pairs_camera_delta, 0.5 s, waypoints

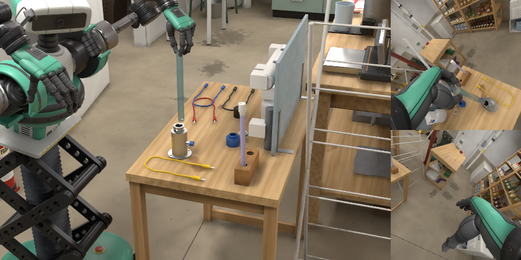R -322 -65 1271, 2 89 46, 94 14 -30, 96, tips 15 -12 123, 21 106 124, 4 106 125, -13 107 122, -28 104 102. L -52 -256 1812, 3 89 46, -68 -32 66, 14, tips 15 -32 124, 24 -61 125, 6 -61 124, -10 -43 56, -22 -42 51. Base. Camera 1760, -2 -89 -46

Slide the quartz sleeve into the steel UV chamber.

R: position x=+0 y=+0 z=+0 | L: position x=-10 y=-2 z=+4 rotation rx=-0.1 ry=+0.6 rz=+1.1 grip=-14 thumb thumb_x=+1 thumb_y=-14 thumb_z=-4 index index_x=-1 index_y=+9 index_z=-3 middle middle_x=+0 middle_y=+4 middle_z=-2 ring ring_x=+0 ring_y=+0 ring_z=+0 little little_x=+0 little_y=+0 little_z=+0 | base forward=+0 left=+0 turn_left=+0.0
